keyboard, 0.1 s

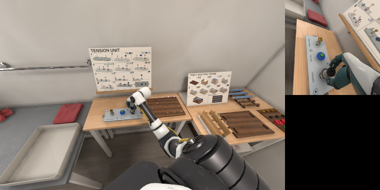R -77 597 505, 1 100 1, -81 0 58, 36, tips 15 22 124, 24 72 126, 6 72 125, -10 40 66, -21 39 60. Base. Head -37 41. Camera 1483, 1 67 74, 100 -1 0

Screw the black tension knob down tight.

> q10
